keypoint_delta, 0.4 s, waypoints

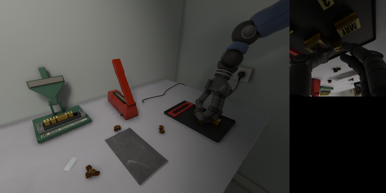R 249 326 479, -40 88 -26, 19 -20 -96, 14, tips 0 -19 177, 15 17 179, -15 17 178. Base. Camera 370, 0 44 90, 100 0 0

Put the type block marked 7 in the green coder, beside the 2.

R501496500502497487496503513t500513495i500488495m500491496 B500500500
